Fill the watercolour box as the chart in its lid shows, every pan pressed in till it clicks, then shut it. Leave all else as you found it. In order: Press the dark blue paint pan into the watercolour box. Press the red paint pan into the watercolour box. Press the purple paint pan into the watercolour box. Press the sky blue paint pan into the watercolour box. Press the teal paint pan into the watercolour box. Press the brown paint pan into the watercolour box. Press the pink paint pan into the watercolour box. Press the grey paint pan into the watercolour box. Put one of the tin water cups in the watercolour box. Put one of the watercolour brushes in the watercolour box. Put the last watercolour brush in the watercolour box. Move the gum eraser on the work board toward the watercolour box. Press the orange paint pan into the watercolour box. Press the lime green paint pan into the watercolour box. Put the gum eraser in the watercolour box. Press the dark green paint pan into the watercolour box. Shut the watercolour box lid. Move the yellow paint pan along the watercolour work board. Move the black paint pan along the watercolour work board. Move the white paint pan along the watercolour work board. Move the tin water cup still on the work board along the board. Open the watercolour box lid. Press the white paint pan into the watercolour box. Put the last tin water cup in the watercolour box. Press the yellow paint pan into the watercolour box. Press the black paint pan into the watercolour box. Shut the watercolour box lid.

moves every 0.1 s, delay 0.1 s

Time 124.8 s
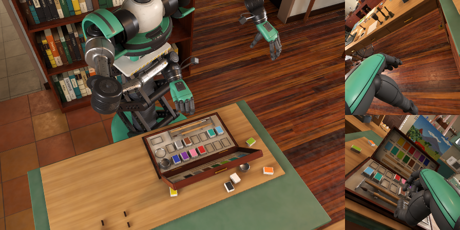C552 R521744442515595471535468412011t517529607i517566609m506543574r490540566l478540558e451689415 L606732518500600500428500569096t515512623i521394624m504394625r487393622l472396602e565687618

Rt500475518i497531516
Rt499466513i499534509l500499501
Rt499472504
Rt498484499i501510498
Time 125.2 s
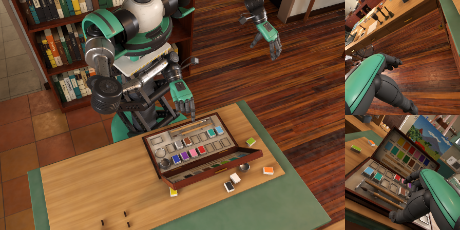C552 R521744442515595471535468412063t517495625i515603625m506543574r490540566l479539560e451689415 L606732518500600500428500569096t515512623i521394624m504394625r487393622l472396602e565687618

Rt498492498
hold
Ri500503499
R499499497t500508501i500497500
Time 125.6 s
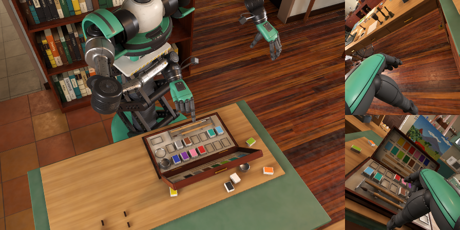C552 R521744442515595471535468412069t515488623i515601625m506543574r490540566l478539560e451689415 L606732518500600500428500569096t515512623i521394624m504394625r487393622l472396602e565687618

R495499489t500511501i500491500
R490500479501499500500t500512501i500489500
R484500465t500513500e451493496
R479500454501498501500t500511500i500493499e438492500
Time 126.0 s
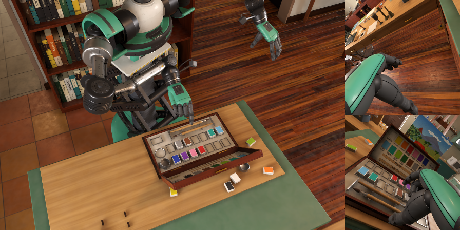C552 R517744434515595472536469412051t515501624i515591625m506543574r490540566l478539560e439687413 L606732518500600500428500569096t515512623i521394624m504394625r487393622l472396602e565687618

R477499450501498501500t500506500i500496500l500500499e433494505
R476500450501498501500i500498500l501500500
R477500450501498500500t500501500i500498500
R477500449501498500500t500506500i500494500m500500499r500500499l500500499
